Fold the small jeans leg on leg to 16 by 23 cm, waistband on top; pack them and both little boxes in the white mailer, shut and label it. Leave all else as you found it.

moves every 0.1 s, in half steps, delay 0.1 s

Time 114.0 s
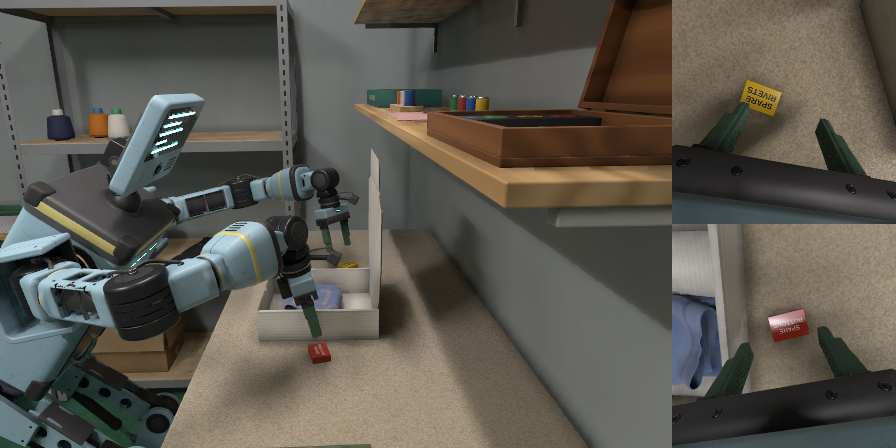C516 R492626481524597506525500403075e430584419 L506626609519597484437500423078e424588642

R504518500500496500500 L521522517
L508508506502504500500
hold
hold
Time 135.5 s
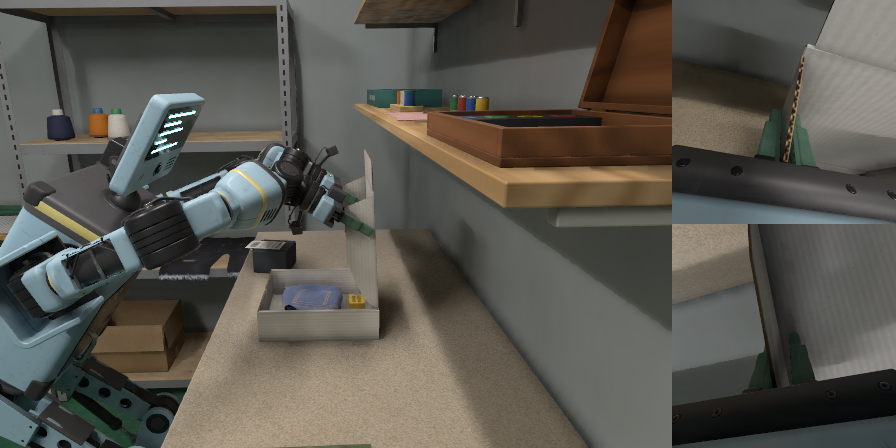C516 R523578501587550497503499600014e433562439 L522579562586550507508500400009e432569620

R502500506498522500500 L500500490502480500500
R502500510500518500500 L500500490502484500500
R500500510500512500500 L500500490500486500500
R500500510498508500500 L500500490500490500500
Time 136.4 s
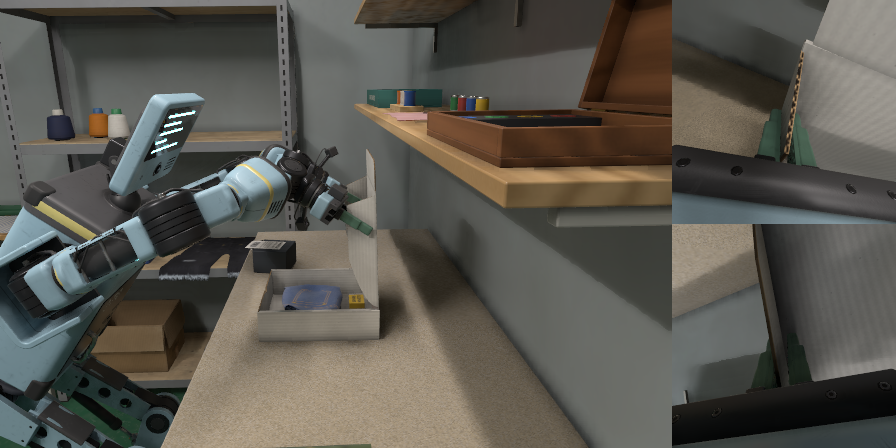C516 R523578501585550480523500597010e435560449 L522579561583550523527500404009e434567610

R494500500500498502500 L494498500500502500500
R492500500500496500500 L492498500500504500500
hold
hold
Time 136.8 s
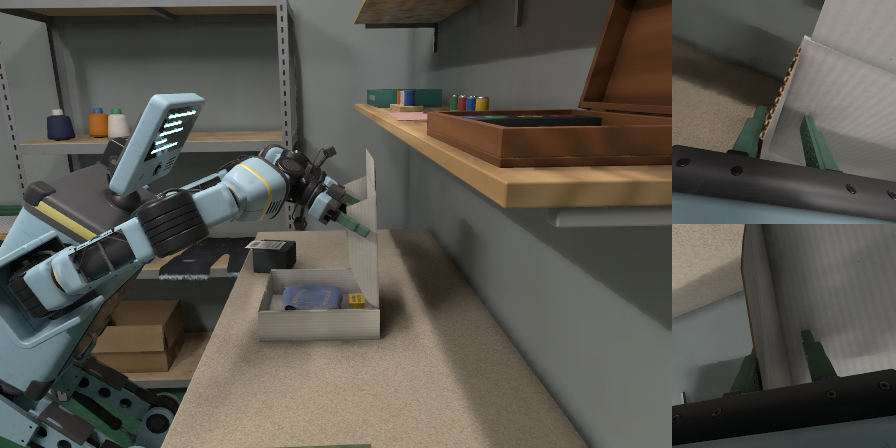C516 R522578502585550482520500598040e435560447 L521579561584550521525499403040e434567612

L500500500
hold
hold
R498500500500496500530 L498500500502504500530
R496500500500492500540 L498500500502508500540
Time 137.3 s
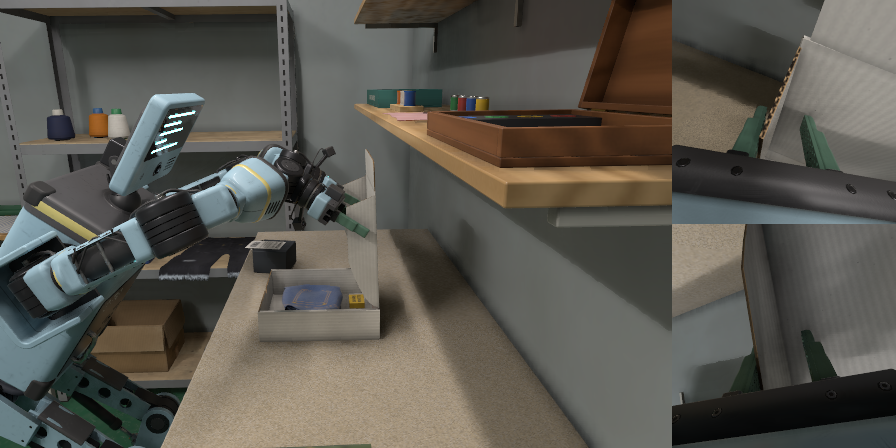C516 R522578502585550483520500598040e435560447 L521579561584550521524500403040e434567612

R496500498500492500540 L498500502500508500540
R498500498500492500540 L496498502500508500539
R500500500500496500530
L500500500
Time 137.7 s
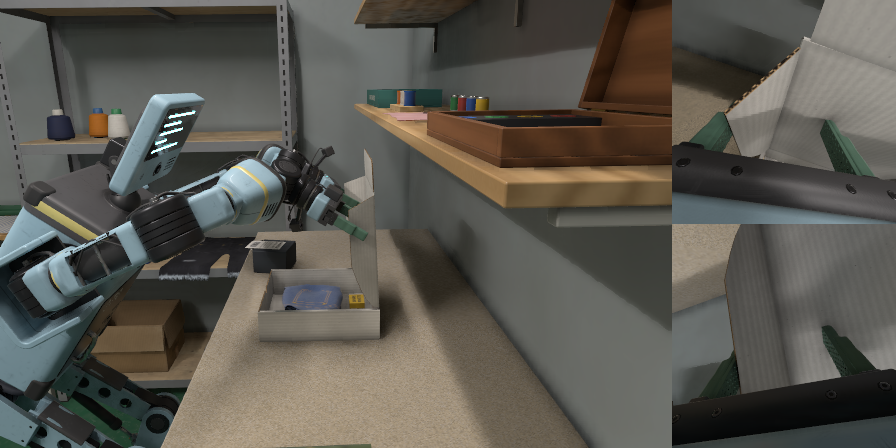C516 R521578502586550489513499599092e434560443 L520579561585550516518500402097e433567616

hold
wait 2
L502500500
R504500498 L506500500 B498500500
R510500500 L510500500 B495500500
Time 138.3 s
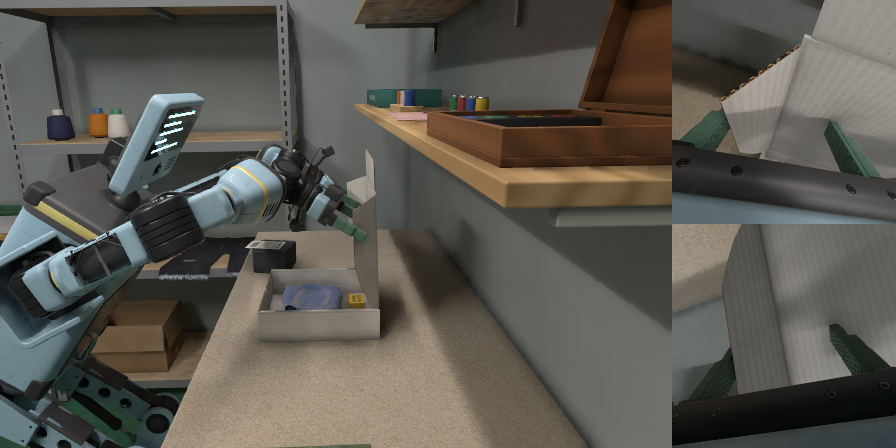C516 R521578502586550488514500599100e434560443 L520579561585550516518500402100e433567616

R514500500 L512500500 B493500500
R516500501 L516498501 B491500500
R522500501 L522500501e502498488 B489500500
R524500501 L524500501e502496486 B488500500
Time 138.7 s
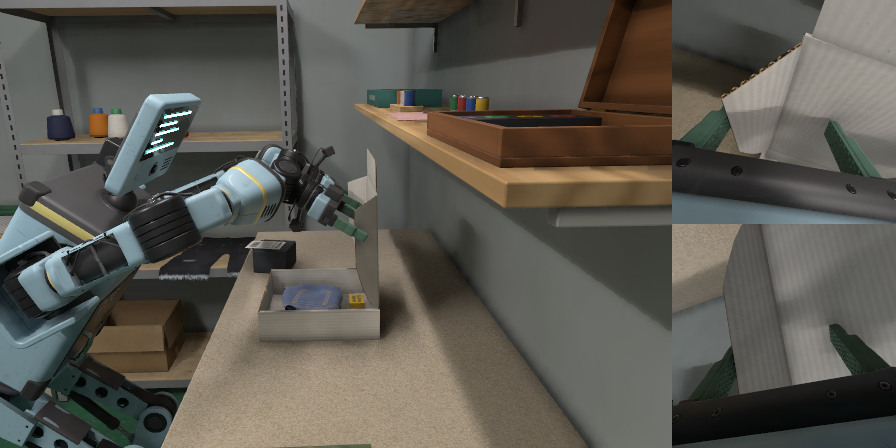C516 R522578501586550488514500599100e432561445 L520579561585550516518500402100e431568614

R526500501 L526498501 B486500500
R528500503 L528500499 B485500500
R528500503 L528500499 B485500500
R530498501 L530500501 B485500500
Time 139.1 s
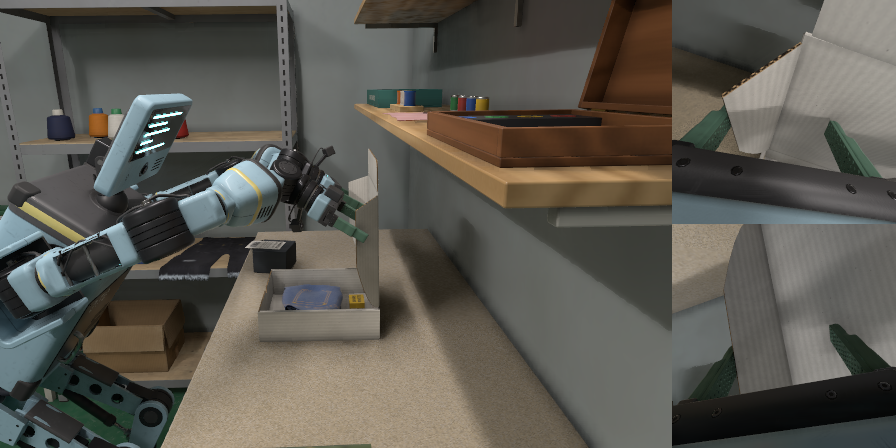C516 R522578501586550488514500599100e427563448 L520579561585550516518500402100e426568610

R530500501 L530500501 B485500500
R528500501 L528500501 B486500500
R526500501 L526500501 B487500499
R524500501 L524500501 B488500499
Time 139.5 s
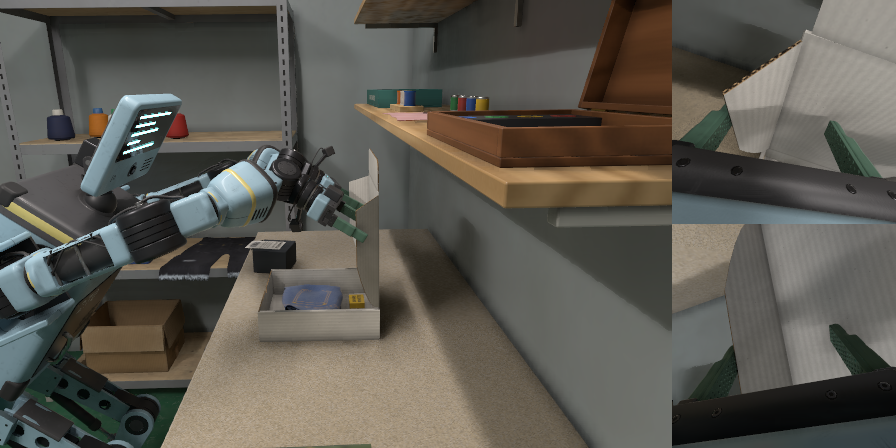C516 R521578501586550488514500599100e423565453 L520579561585550516518500402100e421569605

R520500501 L520500499 B490500500
R516498501 L516500501 B492500500
R514500500 L514500500 B493500500
R510502500 B495500500
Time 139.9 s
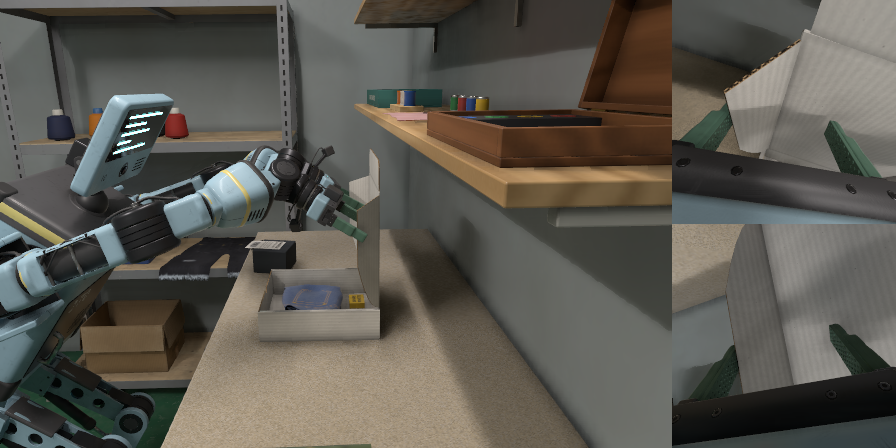C516 R521578501586550488514500599100e419566456 L520579561585550516518500402100e417570601

R504500500 L502500498
L502500500
hold
hold
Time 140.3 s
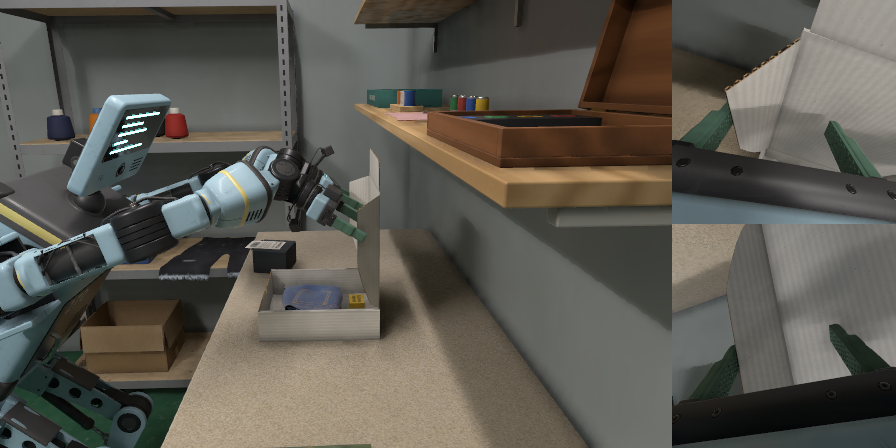C516 R521578501586550488514500599100e418566458 L520579561585550516518500402100e416571600

hold
R506494496500492500500 L506494504500508500500
R512490494500484500497 L512490506500516500497
R514490494500484500500 L514488508498516500500
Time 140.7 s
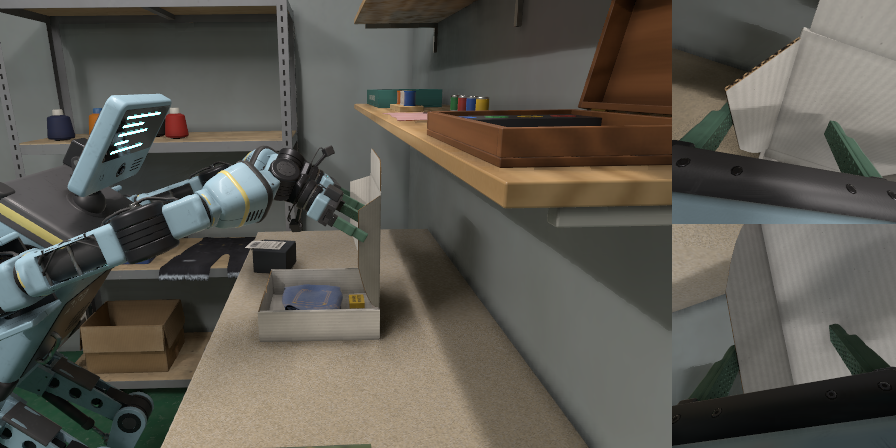C516 R522578501586550490511500599100e418566457 L521578561585550514515500401100e416571600

R514490498500486500497 L512490504498514500497
R506492498
R496498500500502500497 L498498500500498500497
R492500502500506500500 L492498498500494500500
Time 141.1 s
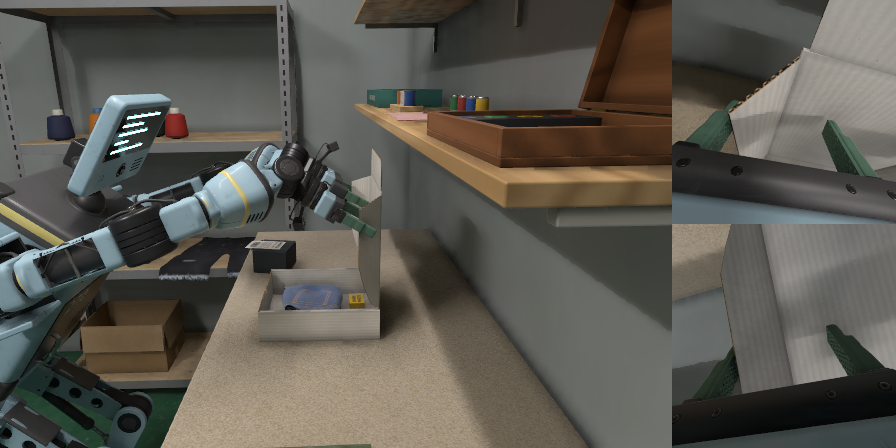C516 R524576500587550498502500600094e418567455 L523577562586550505506500400094e416571603

R494500502500508500497 L492500498502492500497
R494500500500508500500 L494500498500492500500
R496500502500506500497 L496500496500494500497
R496500502500504500500 L496500498500496500500
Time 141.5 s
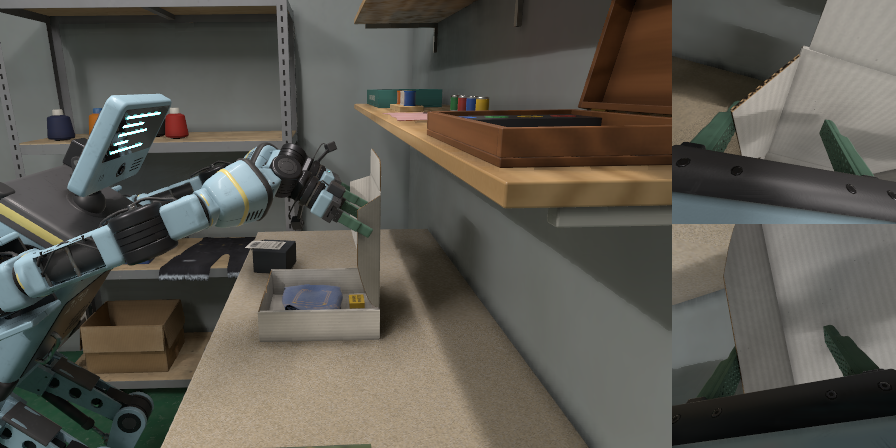C516 R523576500586550494507500600088e418566456 L521576562586550510511500401088e416571602

R496500502500504500497 L496500498500496500497
R498500502
R500500502500500500497 L500500498500500500497
hold
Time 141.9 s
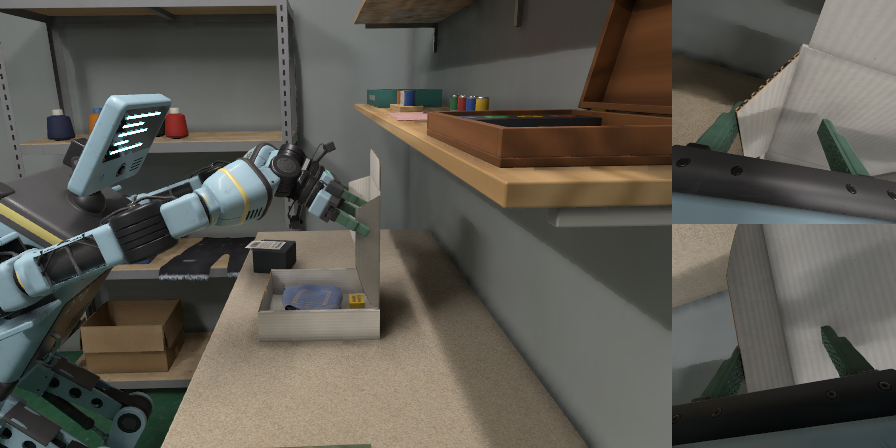C516 R522576501586550491510500599083e418566457 L521576562586550512514500401083e416570601

R500500500500500500497 L500500500500500500497
hold
R500500502500500500497 L500500500500500500497
hold
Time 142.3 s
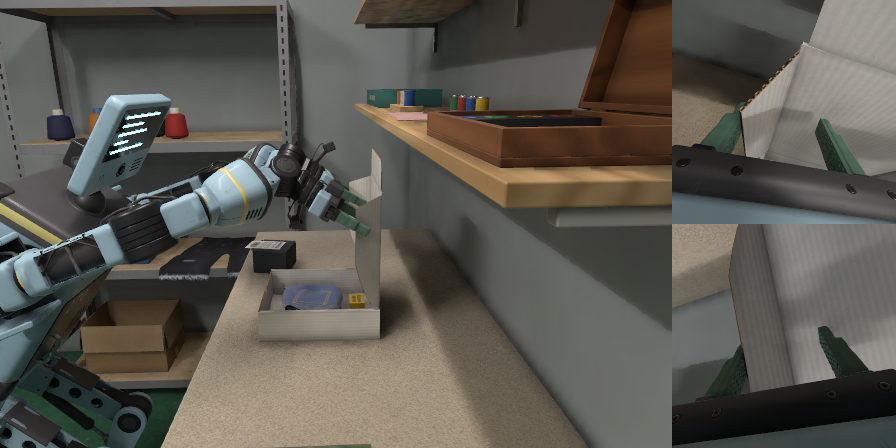C516 R522576501586550492510500600077e418566457 L521576562586550512514500401077e416570601

R500500500500500500497 L500502500500500500497
hold
R502500500500500500497 L500500500500500500497
hold
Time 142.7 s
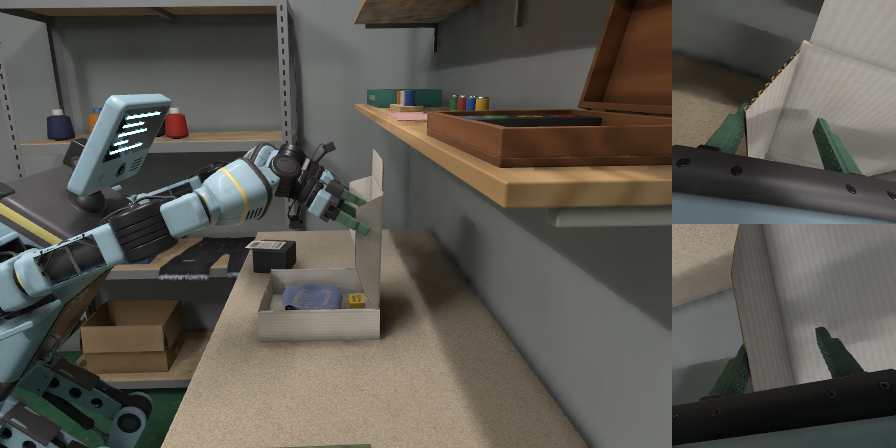C516 R522576501586550491510500600071e418566457 L521576562586550512514500401071e416570601

R500500502500500500497 L500500500500500500497
hold
R500500500500500500497 L500500500500498500497
hold
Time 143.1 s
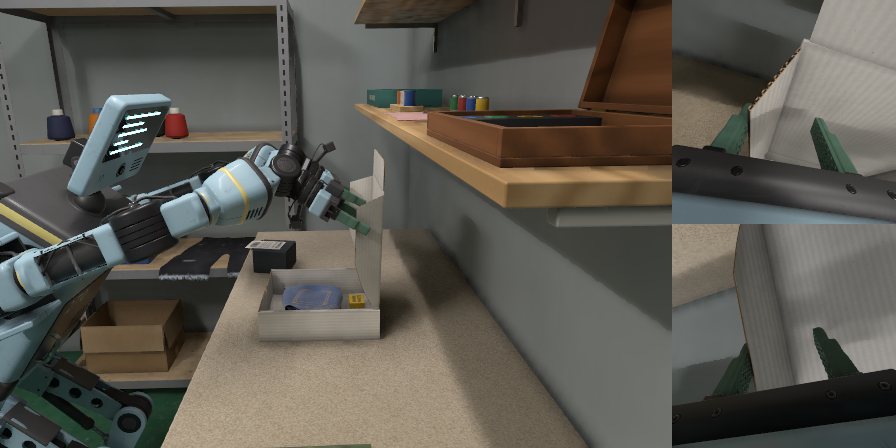C516 R522576501586550491510500599066e418566457 L521576562586550512514500401066e416570601

R500500500500500500497 L500500498500500500497
hold
R500502500500500500497 L502500500500500500497
hold
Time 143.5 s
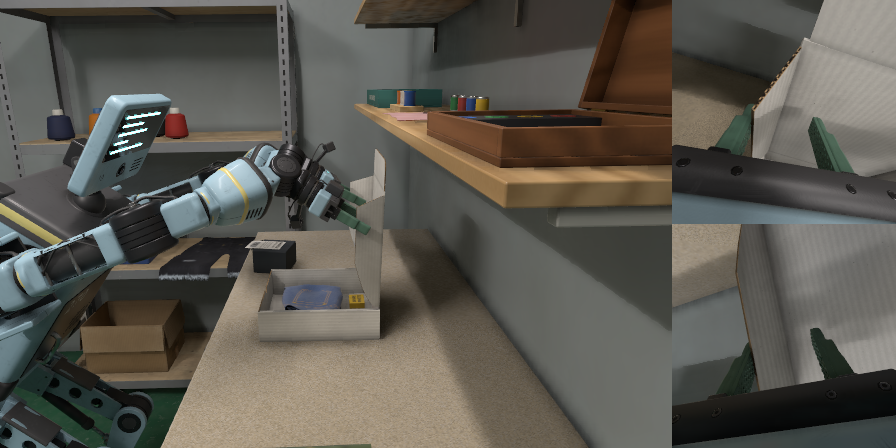C516 R522576501586550491510500599060e418566457 L521576562586550513514500401060e416570601

R500500500500500500497 L500500500500500500497
hold
R502500502500500500497 L500500500500500500497
hold
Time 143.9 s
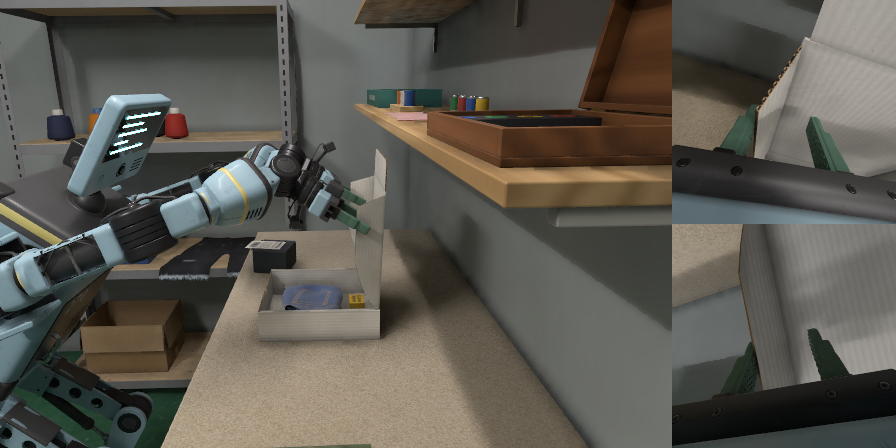C516 R522576501586550491510500599054e418566457 L521576562586550513514500401055e416570601

R500500502500500500497 L500502500500500500497
hold
R500500500500500500497 L500502500500500500497
hold
